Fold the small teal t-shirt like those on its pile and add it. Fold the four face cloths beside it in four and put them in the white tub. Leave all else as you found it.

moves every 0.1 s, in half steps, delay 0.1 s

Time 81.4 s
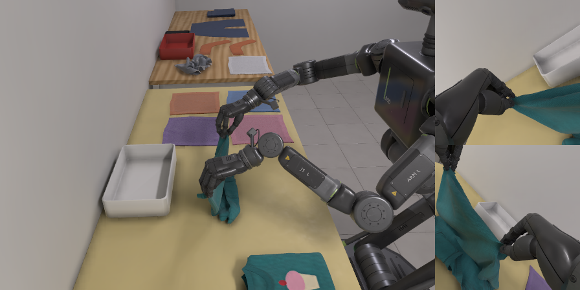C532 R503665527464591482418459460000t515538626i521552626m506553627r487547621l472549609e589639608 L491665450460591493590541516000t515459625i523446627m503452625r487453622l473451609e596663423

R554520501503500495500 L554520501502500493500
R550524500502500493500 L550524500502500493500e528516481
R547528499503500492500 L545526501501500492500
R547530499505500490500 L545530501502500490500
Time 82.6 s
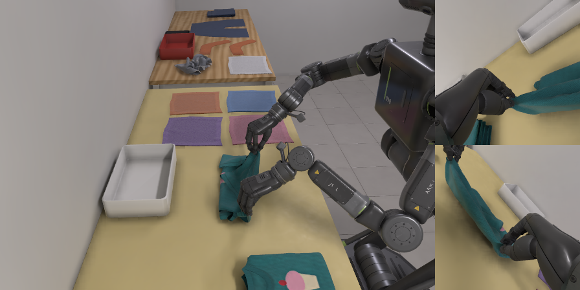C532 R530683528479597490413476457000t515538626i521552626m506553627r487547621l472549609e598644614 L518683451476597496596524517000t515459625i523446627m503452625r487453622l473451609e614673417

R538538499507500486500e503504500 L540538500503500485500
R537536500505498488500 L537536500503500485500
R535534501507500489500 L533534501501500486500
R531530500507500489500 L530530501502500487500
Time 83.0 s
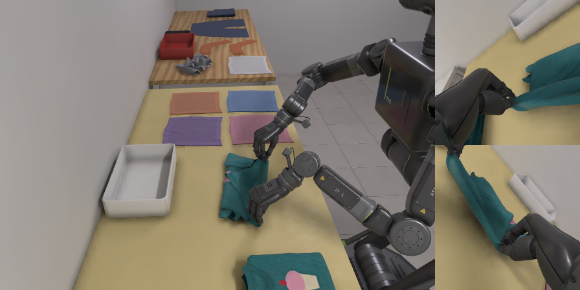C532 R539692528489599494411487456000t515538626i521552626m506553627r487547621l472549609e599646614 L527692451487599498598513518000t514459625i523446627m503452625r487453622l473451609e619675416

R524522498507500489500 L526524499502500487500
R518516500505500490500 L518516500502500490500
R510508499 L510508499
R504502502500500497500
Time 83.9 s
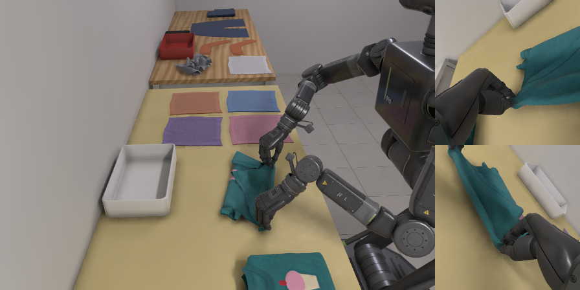C532 R545698528497600498410497456000t515538626i521552626m506553627r487547621l472549609e599647613 L533698451496600500598504518000t514459625i523446627m503452625r487453622l473451609e622676416

hold
R498478501500500503500 L497478500500500503500
R494458500498500507500 L494458500498500507500
R487438500495500510500 L487438500498500510500e475486492
R482428500493500511500 L482428500498500513500
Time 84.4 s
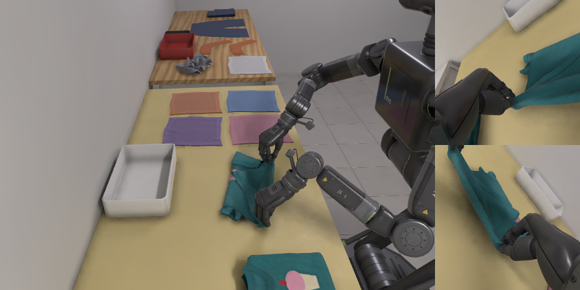C532 R544693528494600497411494456000t515538626i521552626m506553627r487547621l472549609e599646614 L532693452493600499598507518000t514459625i523446627m503452625r487453622l473451609e620676416

R473422499495500512500 L476422500498500513500
R470426499493500514500 L470424499496500514500
R463428500493500514500e485474505 L463428500497502515500
R457432500493500514500e484474503 L457432500497500515500
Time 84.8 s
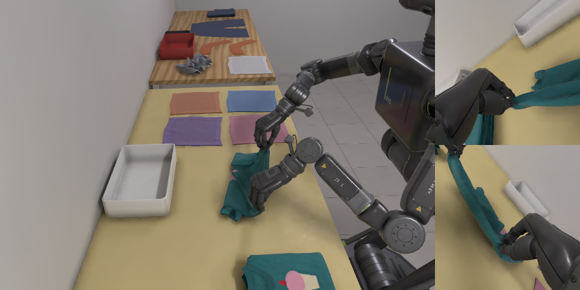C532 R539679528487599493411485456000t515538626i521552626m506553627r487547621l472549609e598642615 L527679451486599497597515518000t514459625i523446627m503452625r487453622l473451609e613672415

R446432499495500515500e482476497 L449432499497500515500
R441432498493500516500e481480493 L441432498497500518500
R433438499492500515500e481484490 L434438496497500518500
R431448499492500515500e480488486 L429448497499500517500
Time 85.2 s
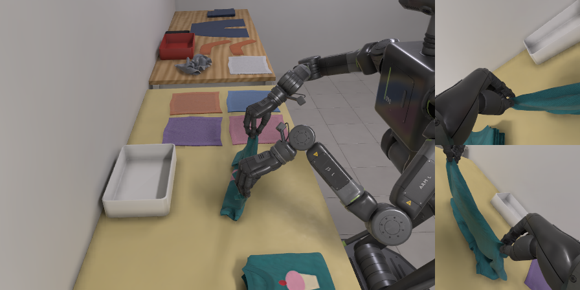C532 R526665528476596488414473457000t515538626i521552626m506553627r487547621l472549609e594637615 L514664451473596495595527517000t514459625i523446627m503452625r487453622l473451609e605668417

R428462499493500516500e480494483 L428462499497500515500
R426476497495500515500e480500480 L426478497497500515500
R425490498495500512500e479504476 L425490496497500515500
R424494497495500510500e477500473 L424494497498500513500
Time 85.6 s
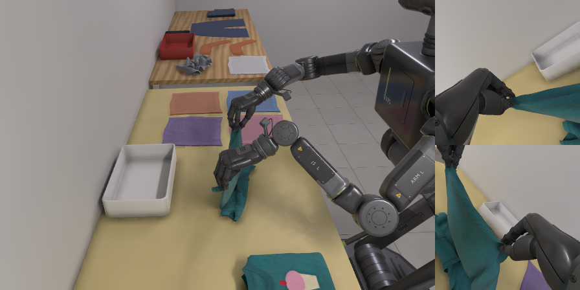C532 R511658527467593484417463459000t515538626i521552626m506553627r487547621l472549609e590636612 L499658450464593493592537516000t514459625i523446627m503452625r487453622l473451609e597662420

R422502498495500510500 L424500497498500510500
R422504498495502510500 L422502498498500510500
R425506498497502508500 L425508498501500510500
R434506496497500508500 L432508498499500508500
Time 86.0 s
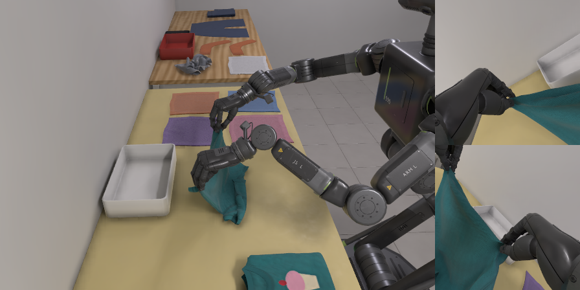C532 R494659527461590481419457460000t515538626i521553626m506553627r487547621l472549609e585636605 L482658450458590492589543516000t514458625i523446627m503452625r487453622l473451609e590658425

R448506497498500507500 L448508497501500507500
R462506498 L462506498500500506500
R480502498500500503500 L480502498
R494498500
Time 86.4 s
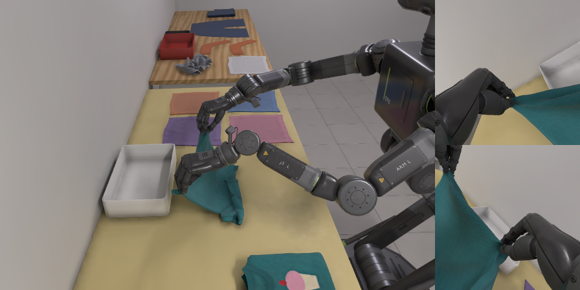C532 R485660526459589480420454461000t515538626i521553626m506553627r487547621l472549609e581636599 L472660450455589492587546516000t514458625i523446627m503452625r487453622l473451609e586654429

hold
hold
hold
R503498500
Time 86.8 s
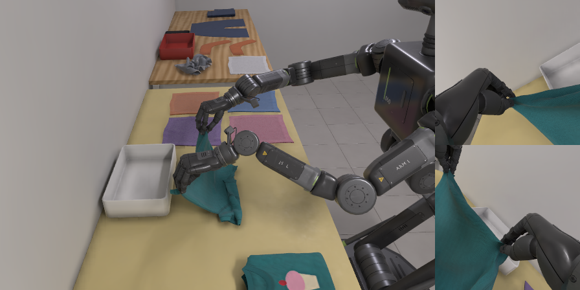C532 R484660526458588480421453461000t515538626i521553626m506553627r487547621l472549609e581636599 L471660449454588492587547516000t514458625i523446627m503452625r487453622l473451609e585653430

hold
R504500499 L504500499
R510508499 L510510499
R518518500 L518520500
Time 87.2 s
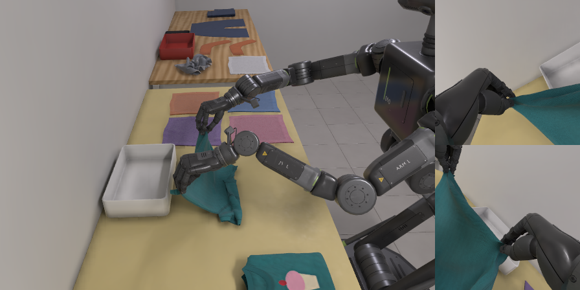C532 R484661526458588480421453461000t515538626i521553626m506553627r487547621l472549609e581636599 L472661449454589492587547516000t514458625i523446627m503452625r487453622l473451609e585653430

R527528501499500498500 L527530501
R533534501500500497500 L534534500500500497500
R541536502503500495500 L541536499500500494500
R544532502503500492500 L544532499502500490500
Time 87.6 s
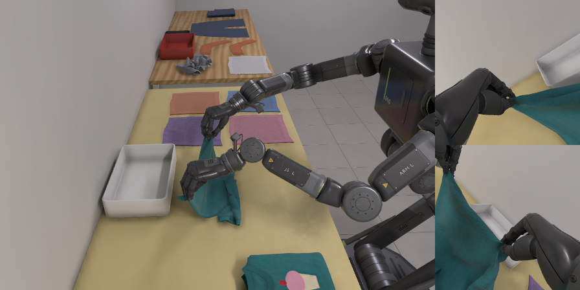C532 R489667526459589480420454461000t515538626i521553626m506553627r487547621l472549609e584640601 L477667450455589492588546516000t514458625i523446627m503452625r487453622l473451609e589658428

R548532501505500490500e516506515 L548532501502500490500
R550532500505500490500e513504515 L548530501501500489500
R548534501505500488500 L547534499502500487500e523516483
R544534499507500486500 L543536500503500485500
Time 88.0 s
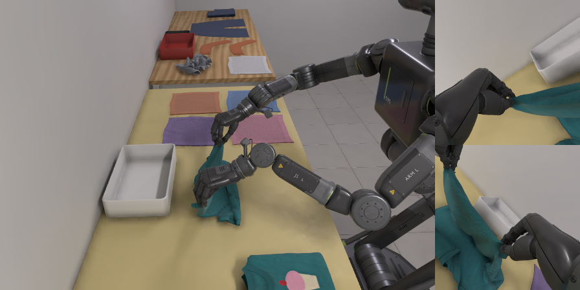C532 R499674527465592483417461459000t515538626i521553626m506553627r487547621l472549609e587642604 L486674450462592493591539516000t514458625i523446627m503452625r487453622l473451609e595663426

R540536500508500485500 L540538500503500485500
R540542500507500484500 L540542500503500482500
R538542499507500484500 L537542500503500482500
R538540499508500485500 L535540501504500483500
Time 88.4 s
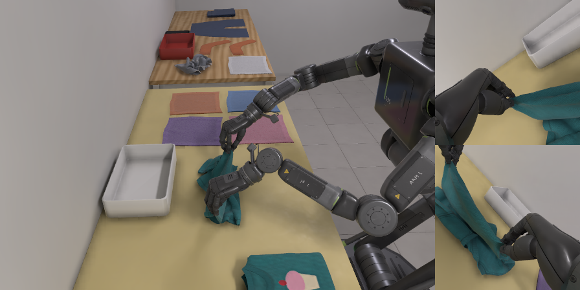C532 R506681527474596487414470458000t515538626i521553626m506553627r487547621l472549609e589643605 L494682450471596494594530517000t514459625i523446627m503452625r487453622l473451609e599666423

R537540500510500484500 L537542500503500482500
R537540500508500482500 L537540500503500482500
R533536498507500484500 L533536501503500482500
R530532498507500486500 L530532501503500485500
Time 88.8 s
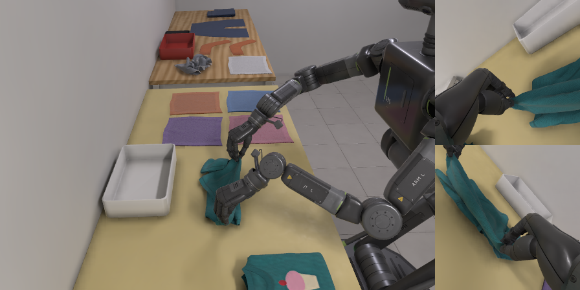C532 R514691527486599493411484457000t515538626i521552626m506553627r487547621l472549609e590645605 L502691450484599497597516518000t514459625i523446627m503452625r487453622l473451609e602668423

R523524499507500489500 L521524500502502487500
R516518500505500490500 L517516499502500490500
R508508501 L510508499
hold
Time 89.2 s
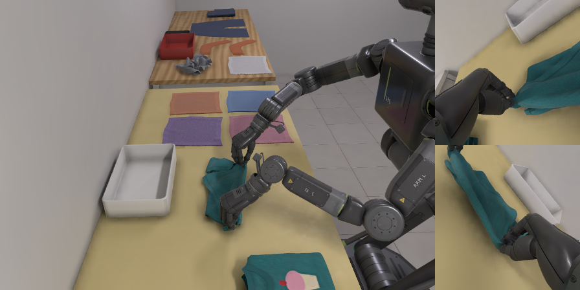C532 R518696528493600497410493456000t515538626i521553626m506553627r487547621l472549609e590646604 L506696450493600499598508518000t514458625i523446627m503452625r487453622l473451609e604669423

hold
hold
Rt504537481i498481491m499490494r500502501l499502501
Rt502516492i499496497m498501497r499511501l498509501
Rt500493498i500512499m498512499r499517501l500516501
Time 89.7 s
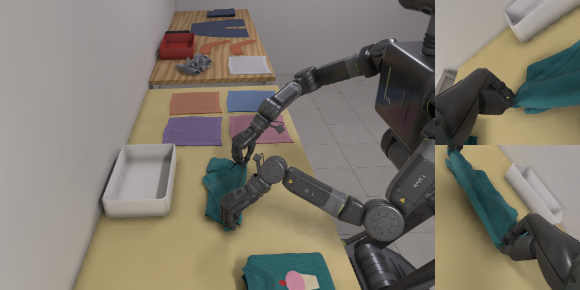C532 R519696528494600497410493456000t515538625i521553626m506553626r487548622l472550610e590646604 L507697451493600499598507518000t514458625i523446627m503452625r487453622l473451609e604669423

Rt500485499i500515500m499512499r500518500l500520500
Rt500482500i500517499m500515500r501510499l501514499
Rt500488501i500509500m500508500r501508499l501508499
Rt500496500i500503499l501503499
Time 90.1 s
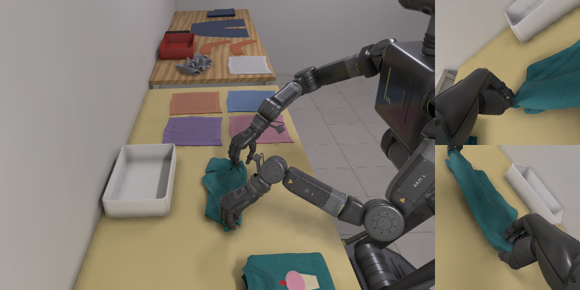C532 R519696528494600497410493456028t515525624i521569626m504568625r487566622l472570610e590646604 L506696451493600499598507518000t514458625i523446627m503452625r487453622l473451609e604669423

Ri500499500r500503500
Rt500501500m500499500
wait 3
R500480500
R497462500
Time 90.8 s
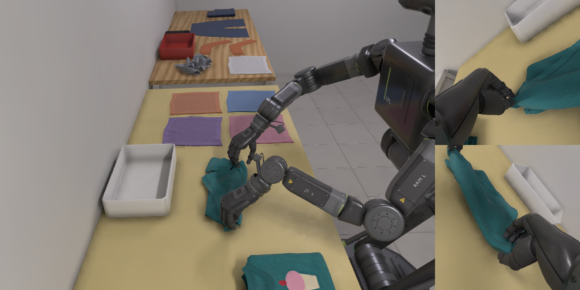C532 R519696528494600497410493456030t515524624i521569625m504569625r488570621l472572609e590646604 L506696451493600499598507518000t514458625i523446627m503452625r487453622l473451609e604669423

R490454501500500497500
R484466500502500496500
R472478495502502496500
R461488488502504496500
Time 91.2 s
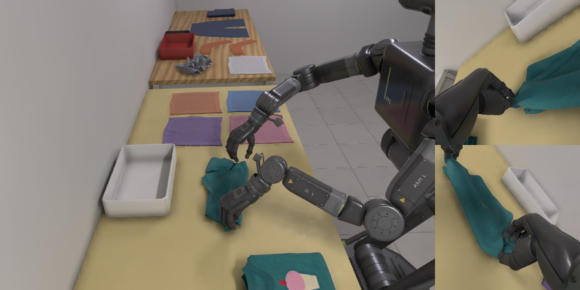C532 R517690528495600497410494456030t515524624i521569625m504569625r488570621l472572609e587643604 L507696451493600499598507518000t514458625i523446627m503452625r487453622l473451609e604669423

R444492484502506496500
R434494478502506496500e459484446
R428494475503506497500
R431496475502504499500
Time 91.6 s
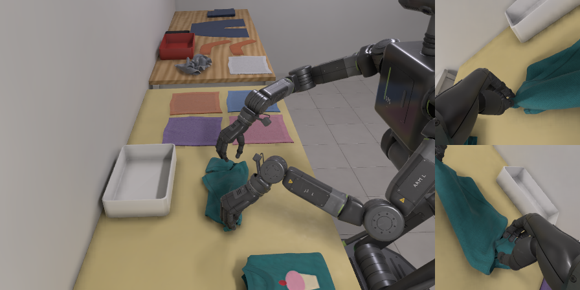C532 R506688525498600499409498459030t515524624i521569625m504569625r488570621l472572609e581641595 L506697451493600499598507518000t514458625i523446627m503452625r487453622l473451609e604669423

R442496478502504499500
R456496485
R474496491
hold
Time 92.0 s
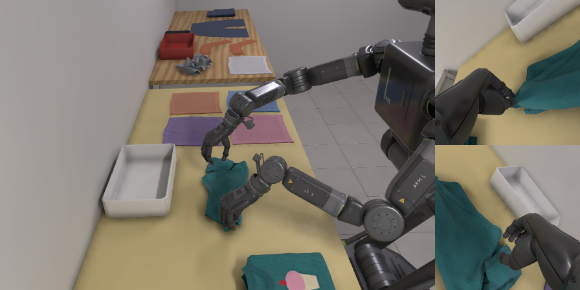C532 R494688520500600500408500462030t515524624i521569625m504569625r488570621l472572609e574638583 L506697451493600499598507518000t514458625i523446627m503452625r487453622l473451609e604670423

hold
hold
hold
R503498495500506497500t500494500i500506500m500507500r500506500l500506500
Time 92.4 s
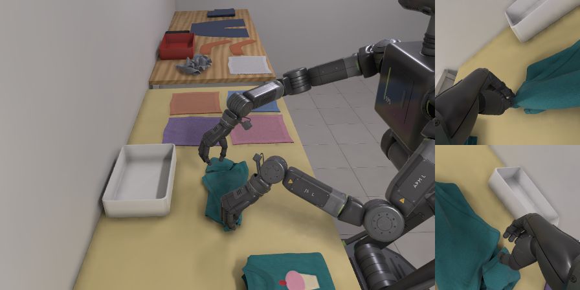C532 R493688520500600500408500462030t515524624i521569625m504569625r488570621l472572609e574638582 L507696451493600499598507518000t514458625i523446627m503452625r487453622l473451609e604670423

R505498490502510493500t500488500i500512500m500512500r500512500l500511500
R507500484504514489500t500484500i500516500m500517500r500514500l500517500
R506502482502518487500t500485500i500515500m500515500r500515500
R507506481503520485500i500509500l501507500
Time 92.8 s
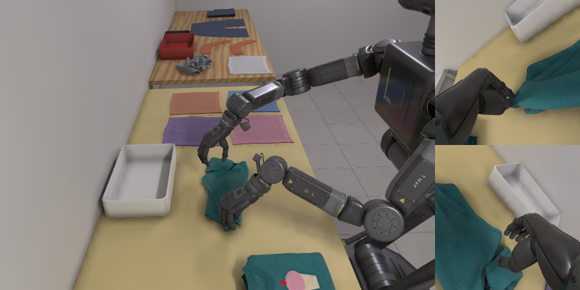C532 R493688519503600501406503466045t515517624i521577625m504577625r487578622l472579609e573637579 L507697451493600499598507518000t514458625i523446627m503452625r487453622l473451609e604670423

R504508483503522485500
R505510485505522485500l500502499
R502512487505522485500
R502516490504518486500
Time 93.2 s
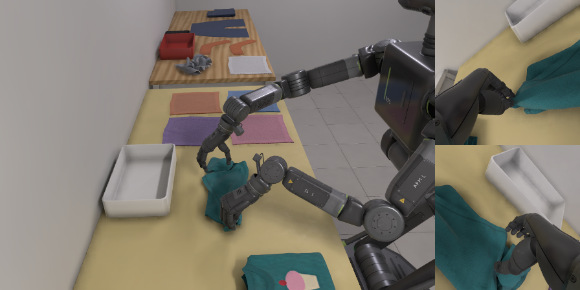C532 R494690515515599502403515482069t515505624i521589625m504589625r487590622l473590609e571636571 L506697450493600499598507518000t514458625i523446627m503452625r487453622l473451609e604670423

R501520492502514490500l500501500
R502524493502510493500
R502526496500508494500
R502524499499508496500
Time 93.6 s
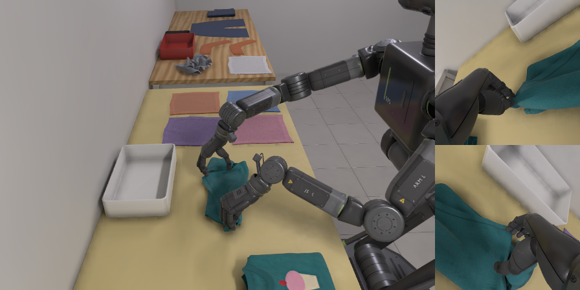C532 R495694513523597502403523493070t515504624i521589625m504589625r487590622l472592608e570636563 L506697450493600499598507518000t514458625i523446627m503452625r487453622l473451609e604670423

R502518499
R501508502500502500500
hold
hold
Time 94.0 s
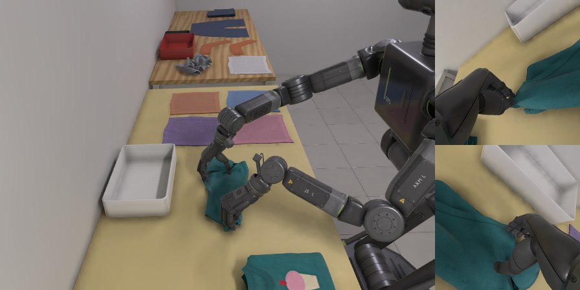C532 R495698512525597501403525496070t515504624i521589625m504589625r487590622l473592608e570637560 L506697450493600499598507518000t514458625i523446627m503452625r487453622l473451609e604670423

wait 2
Re504514489
Re508526482
Re512532477
Re512528477
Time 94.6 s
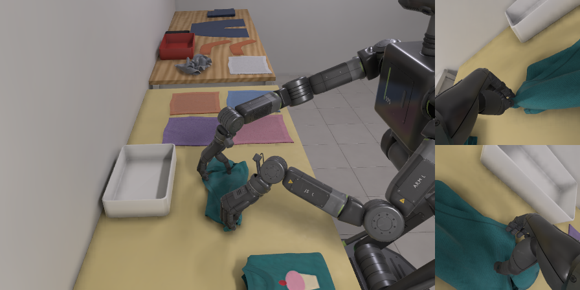C532 R495698512525597501403525496070t515504624i521589625m504589625r487590622l473592608e571639558 L506697450493600499598507518000t514458625i523446627m503452625r487453622l473451609e604670423

R503498500e512526474
Re512524471
Re512522468
Re511518470
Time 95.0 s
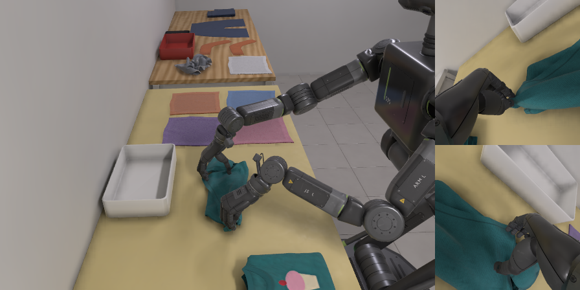C532 R495698512525597501403525496070t515504624i521589625m504589625r487590622l473592608e574645554 L506697450493600499598507518000t514458625i523446627m503452625r487453622l473451609e604669423

Re511516467
Re510514468
Re510512465
R501500502500500500500e508506469
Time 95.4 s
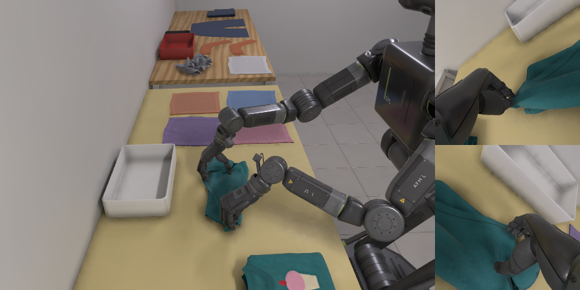C532 R495698512526597501403526496070t515504624i521589625m504589625r487590622l473592608e577649548 L506696450493600499598507518000t514458625i523446627m503452625r487453622l473451609e604669423

R503506500e502502480
R501510502502500499500e499496490
R500508500
R494502502
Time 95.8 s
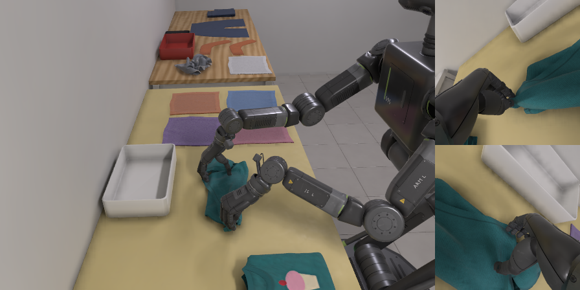C532 R495700512526596501404526496070t515504624i521589625m504589625r487590622l473592608e578650544 L507697450493600499598507518000t514458625i523446627m503452625r487453622l473451609e604670423

R485500505
R478500505500500503500i500501500
R477500504
R478500505
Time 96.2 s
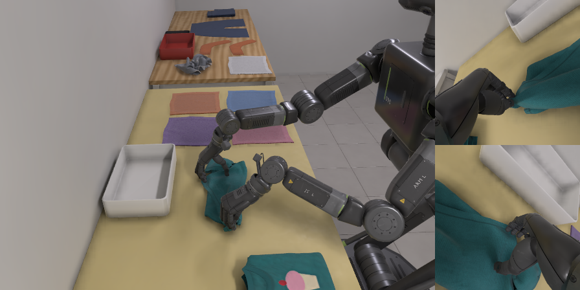C532 R492700513526597501403526496069t515504624i521588625m504589625r487590622l473592608e576646543 L507696450493600499598507518000t514458625i523446627m503452625r487453622l473451609e604670423

R481500506500500503500i500502500
R483500504m500501501
R484500503500500503500
R488500505i500503500
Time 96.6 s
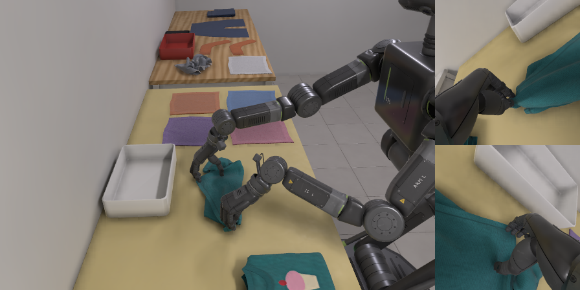C532 R487701513524597501403524496069t515504624i521588626m504589625r487590622l473592608e573638541 L507697450493600499598507518000t514458625i523446627m503452625r487453622l473451609e604670423

R494500505e487436482
R500500506501500502500e490448485
Ri500502499m500502500e498472491
R505498503500500500500
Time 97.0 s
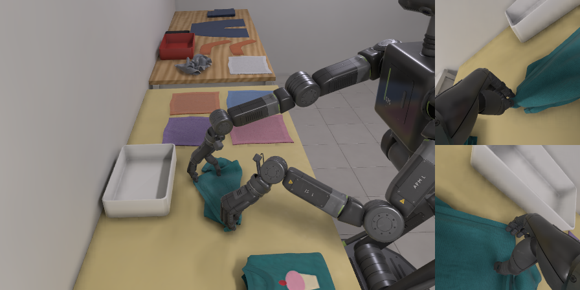C532 R485701513523597501403523496069t515504624i521589626m504588626r487590622l473592608e569626537 L507697450493600499598507518000t514458625i523446627m503452625r487453622l473451609e604670423

hold
hold
hold
R498492501500498503500t500503500i500497500m500499500r500498500l500498501e510558521
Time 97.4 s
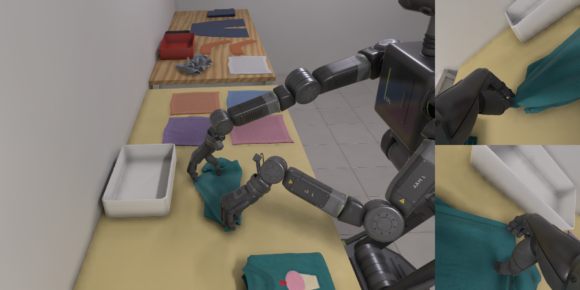C532 R485701514523597501403523496070t515504624i521590625m504589625r487590622l473592608e569623536 L506697450493600499598507518000t514458625i523446627m503452625r487453622l473451609e604670423

R498484501498496507500t500509500i500490501m500492500r500492500l500492501e521602537
R504478505498494510500t500513500i500486501m500488500r500488500l500488501e526604543
R508474506498492510500t500512500i500487500m500488500r500488500l500489500
R508478503498488510500t500511500i500488500m500488500r500488500l500490499
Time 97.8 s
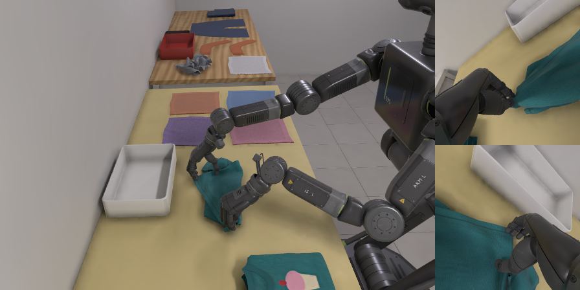C532 R484699513520598501402520494061t515509624i521585625m504585625r487585622l473586610e573638542 L506697450493600499598507518000t514458625i523446627m503452625r487453622l473451609e604669423

R504486502498486510500t500509500i500489500m500488500r500488500l500490500
R500492503498486510500t500509500i500495500m500495500r500495500l500496500e505518525
R497496503498484510500t500502500i500496500m500495500r500495500l500495500e501510526
R494496505497484508500t500503500r500498500
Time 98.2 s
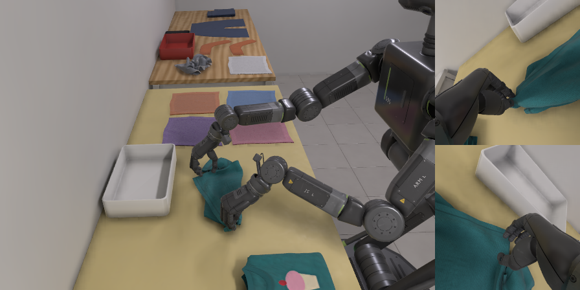C532 R484696514512599501402512485030t515524624i521568626m504569626r487569622l473572609e575646547 L507697450493600499598507518000t514458625i523446627m503452625r487453622l473451609e604670423

R493496504497484508500t500502499i500496499m500497499
R491496502498484507500t501513497i500492498m500496498e496494514
R491496502498484507500t500502500i500499500m500499500e495492515
R490496503499484508500t501507499i500497500m500498500e495494515
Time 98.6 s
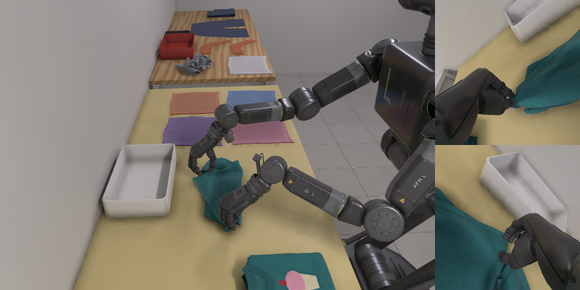C532 R482696514506600501404506474022t515528624i521564625m504566625r487567622l473569609e575647550 L506697450493600499598507518000t514458625i523446627m503452625r487453622l473451609e604669423

R491496502497486508500t499494502i500504501m500502501e496496514
R494500502498486507500e497494508
R495504504498488504500
R498512501498488501500t500498500
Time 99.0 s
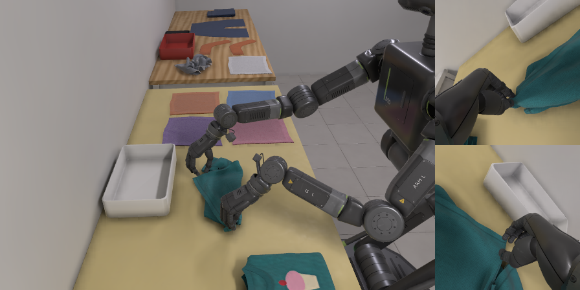C532 R480695515501600500407501464022t515529624i521565625m504566625r487567622l473569609e574646553 L506696450493600499598507518000t514458625i523446627m503452625r487453622l473451609e604670423

R499518498498490501500i500501500
R500518500500492500500
R500514500
R501504502500498500500
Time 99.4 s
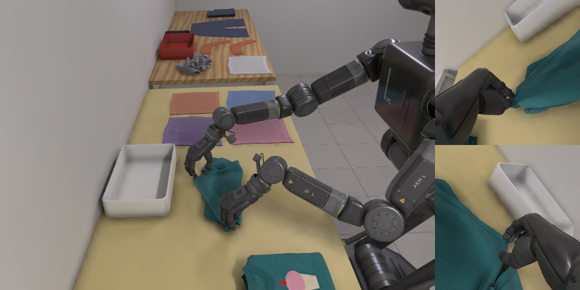C532 R479699515500600500410500457025t515527624i521567625m504567625r487567622l473569609e574644552 L506697450493600499598507518000t514458625i523446627m503452625r487453622l473451609e604669423

R503500500
hold
hold
hold
R503502500
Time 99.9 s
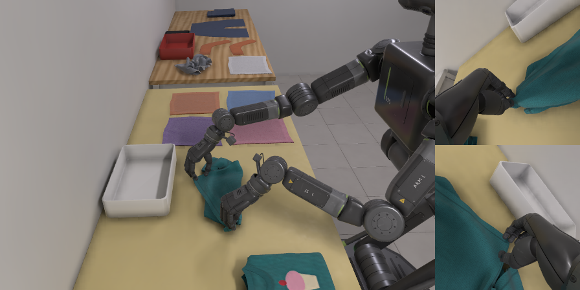C532 R479700514501600500410500456025t515527624i521567625m504567625r487567622l473569609e573643551 L507697450493600499598507518000t514458625i523446627m503452625r487453622l473451609e604669423

R503508500
R501514502
R501514502
R504514502
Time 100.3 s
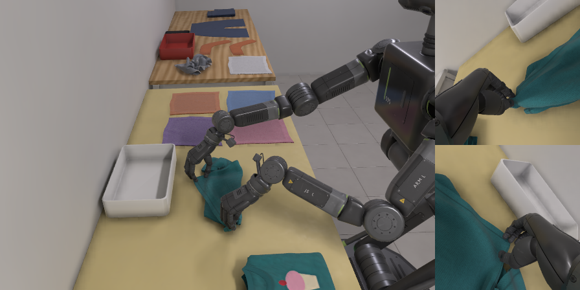C532 R479702514501600500410500456025t515527624i521567625m504567625r487567622l473569609e573643550 L507697450493600499598507518000t514458625i523446627m503452625r487453622l473451609e604669423

R504510502
R505510503
hold
hold
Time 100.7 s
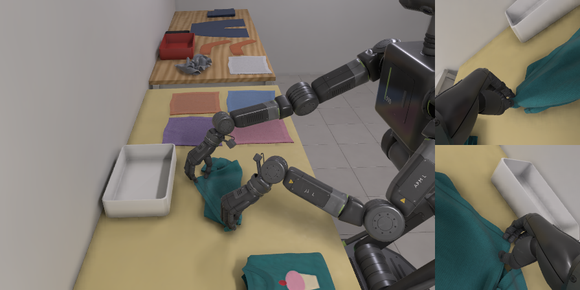C532 R479703514500600500410500456025t515527624i521567625m504567625r487567622l473569609e573642549 L507696450493600499598507518000t514458625i523446627m503452625r487453622l473451609e604669423

R505508503
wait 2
Rm499501501
Rt501501501i500500501m499499501r500498500l500498500
Rt500505500i500496500m500495500r500495500l500495500
hold
R505508503t500506500i500494500m500494500r500495500l500495500
